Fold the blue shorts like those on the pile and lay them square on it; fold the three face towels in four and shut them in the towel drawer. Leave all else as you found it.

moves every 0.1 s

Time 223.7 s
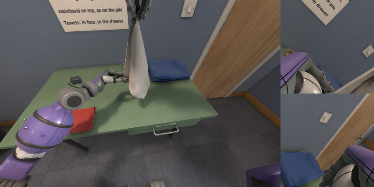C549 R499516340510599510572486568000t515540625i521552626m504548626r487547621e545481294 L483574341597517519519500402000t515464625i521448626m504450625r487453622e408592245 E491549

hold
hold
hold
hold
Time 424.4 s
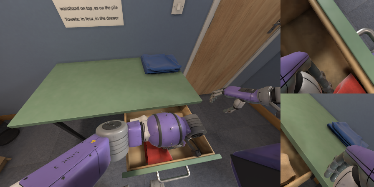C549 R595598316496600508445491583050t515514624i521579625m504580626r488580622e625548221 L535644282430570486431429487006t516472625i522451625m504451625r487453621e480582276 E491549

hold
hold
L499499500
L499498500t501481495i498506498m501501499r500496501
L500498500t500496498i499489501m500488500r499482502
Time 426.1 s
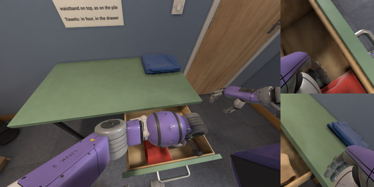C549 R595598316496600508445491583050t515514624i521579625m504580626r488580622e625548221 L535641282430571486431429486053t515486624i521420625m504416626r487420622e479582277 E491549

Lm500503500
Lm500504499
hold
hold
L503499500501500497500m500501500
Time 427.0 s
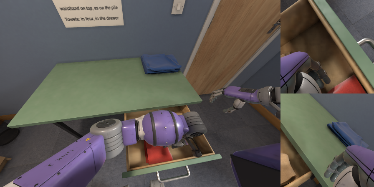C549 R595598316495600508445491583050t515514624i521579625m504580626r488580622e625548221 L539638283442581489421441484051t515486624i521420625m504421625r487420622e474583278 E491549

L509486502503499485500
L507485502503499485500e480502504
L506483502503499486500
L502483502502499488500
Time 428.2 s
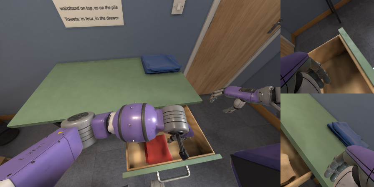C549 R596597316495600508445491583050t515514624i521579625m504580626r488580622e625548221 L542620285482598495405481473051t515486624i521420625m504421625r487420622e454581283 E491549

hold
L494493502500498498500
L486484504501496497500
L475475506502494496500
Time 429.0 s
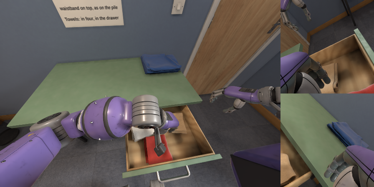C549 R595597316495600508445491583050t515514624i521579625m504580626r488580622e625548221 L523605289492600497409492459051t515486624i521420625m504421625r487420622e433578281 E491549

L456487510501493498500e455490487
L454489510501493498500e454488484
L453490509501492498500
L453491508501491499500
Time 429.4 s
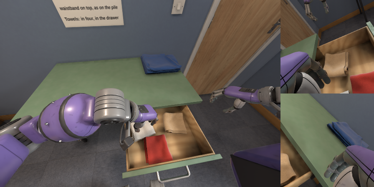C549 R596597316495600508445491583050t515514624i521579625m504580626r488580622e625548221 L504600294497600498414496449051t515486624i521420625m504421625r487420622e413574274 E491549

L453491508501490499500
L453491508501489498500
L454491508502489498500
L454491507502488499500
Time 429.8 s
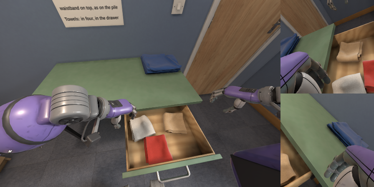C549 R596597316495600508445491583050t515514624i521579625m504580626r488580622e625548221 L483596297500600500423500436051t515486624i521420625m504421625r487420622e396568260 E491549

L454492507501487499500
L453492507501486499500
L453493506501486499500e474471460
L454493505502486499500
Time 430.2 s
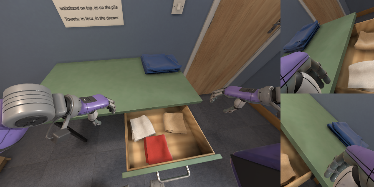C549 R595597316495600508445491583050t515514624i521579625m504580626r488580622e625548221 L463592300502600502438503421051t515486624i521420625m504421625r487420622e383557243 E491549

L455494505502485499500
L464496504501488499500
L474497503501491500500
L487499502500495500500
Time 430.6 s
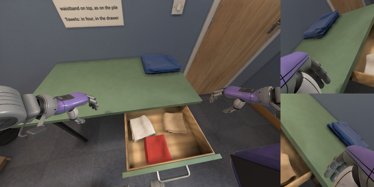C549 R595598316495600508445491583050t515514624i521579625m504580626r488580622e625548221 L447590302502600505453505412051t515486624i521420625m504421625r487420622e377547230 E491549

hold
hold
hold
R501502493502501502500t500505500i500495500m500494500r500494500
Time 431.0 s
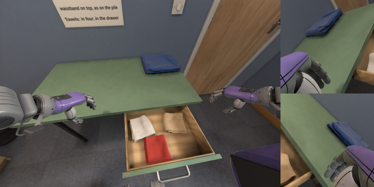C549 R595598316496600508445491583050t515514624i521579625m504580626r488580622e625548221 L446590303502600504455505411051t515486624i521420625m504421625r487420622e377546229 E491549

R502505485504501503500t500511500i500489500m500488500r500489500
R504509476507501505500t500512500i500488500m500487500r500488500
R504511470509501506500t500511500i500488500m500487500r500488500e481519456
R505512468510501506500t500511500i500488500m500488500r500488500e476520454
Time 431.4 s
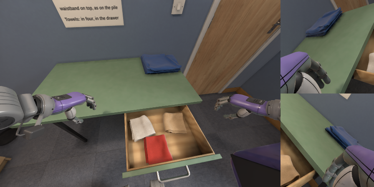C549 R597601307489598518448479583026t515526625i521567625m504566626r488567622e619554207 L446590303502600504455505411051t515486624i521420625m504421625r487420622e377546229 E491549

R505513467510501506500t500510500i500495500m500494500r500495500
R504513467510502507500t500504500i500494500m500495499r500494500
R503512467510502507500t500504500
R503512467510502507500t500504498i500496499m500497499 L500500500
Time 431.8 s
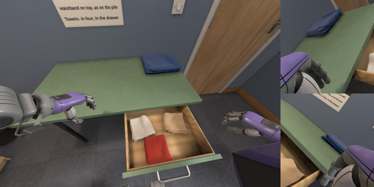C549 R598606293481592533453462579010t515534625i521559626m504558625r488559622e604564189 L446590303502600505455505411051t515486624i521420625m504421625r487420622e377546229 E491549

R503512467510502507500t500502500i500498500m500499500
R501511467511501506500t500501500
R500510467510501506500
R498510466510502506500
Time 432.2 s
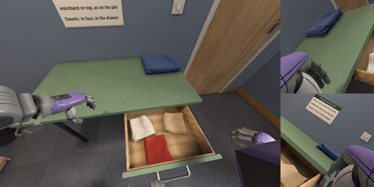C549 R598610279473583549460444573006t515536624i521557626m504557625r488558622e585574178 L446590303502600504455505411051t515486624i521420625m504421625r487420622e377546229 E491549

R496510467510503506500e460514489
R493511467511503506500
R491513469511502506500
R487516473510502505500
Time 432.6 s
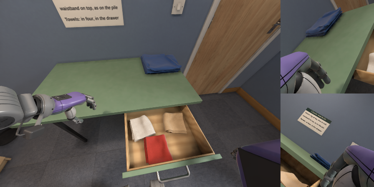C549 R595615265469571563468430564006t515536624i521557626m504557625r488558622e568579175 L446590303502600504455505411051t515486624i521420625m504421625r487420622e377547229 E491549

R483518477509503505500e474505497
R480519481508503505500e482498494
R478520483506502504500e489494493
R478522487505501502500e494495495
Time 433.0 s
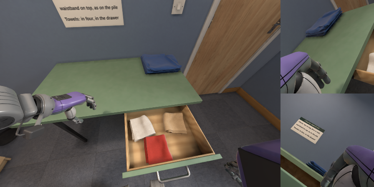C549 R586622257468560573476420555006t515536624i521557626m504557625r488558622e559579172 L446590303502600504455505411051t515486624i521420625m504421625r487420622e377547229 E491549

R479524491503501501500e499496497
R480527495501501501500e505497499
R483529498e510500502
R485530501e514504505
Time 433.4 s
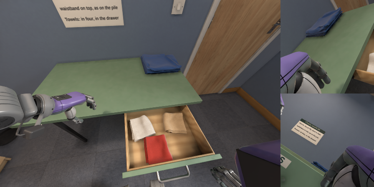C549 R578634254468557576478418553006t515536624i521557626m504557625r488558622e560579172 L446590303502600504455505411051t515486624i521420625m504421625r487420622e377547229 E491549

R488529504500499500500e516506508
R493520509e516505508
R496512512e514503507
R498505508e509501503
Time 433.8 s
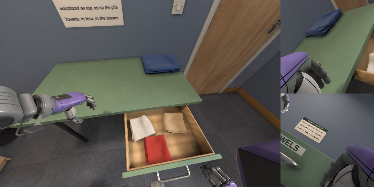C549 R574643258468557576478418552006t515536624i521557626m504557625r488558622e567581176 L446590303502600504455505411051t515486624i521420625m504421625r487420622e377547229 E491549

hold
R500500500
hold
hold
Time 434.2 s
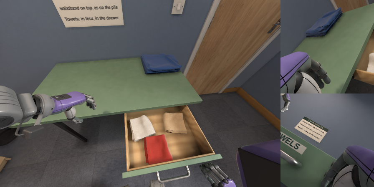C549 R574643258468557576478418552006t515536624i521557626m504557625r488558622e567581176 L446590303502600505455505411051t515486624i521420625m504421625r487420622e377546229 E491549

R500500503
R499500507e506499502
R498500512e511498503
R498500516e513499504
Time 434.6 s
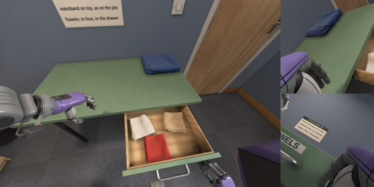C549 R573643262468557576478418552005t515536624i521557626m504556625r488556621e570581177 L446590303502600504455505411051t515486624i521420625m504421625r487420622e377547230 E491549

R498500519r500502500e515500506
R497500519m499502501e515500506
R497500519r499503501e514501507
R497500519r499503501e510503507
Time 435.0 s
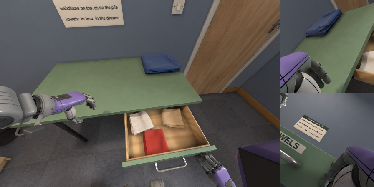C549 R572643269468557576478418552005t515536624i521557626m504556625r488556621e576581179 L446590303502600505455505411051t515486624i521420625m504421625r487420622e377546230 E491549

R498500518r499503501
R498500518m500503501r500504502
R498500519
R497500519m500503501
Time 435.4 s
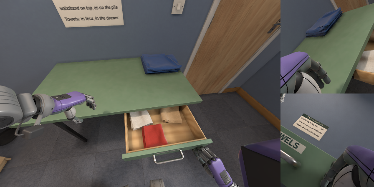C549 R572643276468557576478418552006t515536624i521557626m504557625r488557621e577583182 L446590303502600505455505411051t515486624i521420625m504421625r487420622e377546230 E491549

R497500519
R497500519m500503501r499504501
R497500519
R497500518
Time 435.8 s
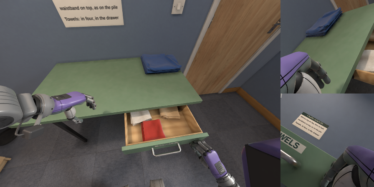C549 R570643284468557576478418552006t515536624i521557626m504558625r487558621e579586185 L446590303502600505455505411051t515486624i521420625m504421625r487420622e377546230 E491549

R497499518
R497499519
R497499519
R497500519
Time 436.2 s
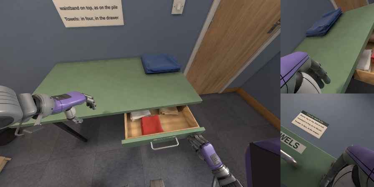C549 R569643291468557576478418553006t515536624i521557626m504558625r487558621e580589189 L446590303502600505455505411051t515486624i521420625m504421625r487420622e377546229 E491549

R497500519r500504502
R497499519
R497499519
R497499518m499501501
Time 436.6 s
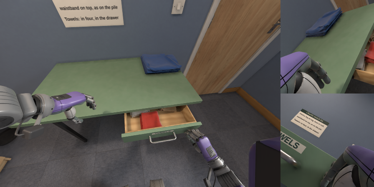C549 R568643298468557576478418553006t515536624i521557626m504558625r488558622e581591193 L446590303502600505455505411051t515486624i521420625m504421625r487420622e377546229 E491549

R497500518
R497500519
R497500519
R497500518m500501500r499504501
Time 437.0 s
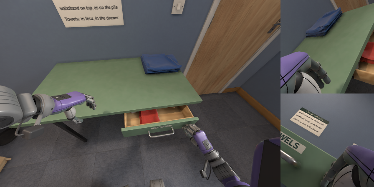C549 R567643305468557576478418552006t515536624i521557626m503558626r488558622e582594198 L446590303502600505455505411051t515486624i521420625m504421625r487420622e377546230 E491549

R497500518
R497500519
R498500519m501501500
R498500519
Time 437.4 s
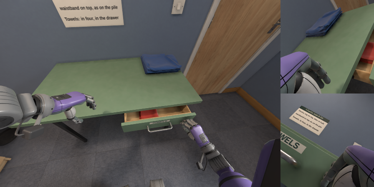C549 R566643313468557576478418552006t515536624i521557626m504558625r487558621e582596203 L446590303502600505455505411051t515486624i521420625m504421625r487420622e377546230 E491549

R497499518
R497499518
R497500519
R497500519
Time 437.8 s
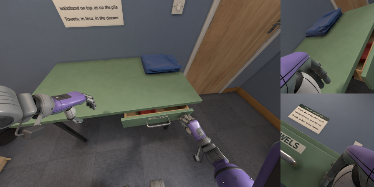C549 R565643320468557576478418552006t515536624i521557626m504558625r487558621e583599209 L446590303502600505455505411051t515486624i521420625m504421625r487420622e377546230 E491549

R497500518
R498500518
R498500515
R498500511m499500500
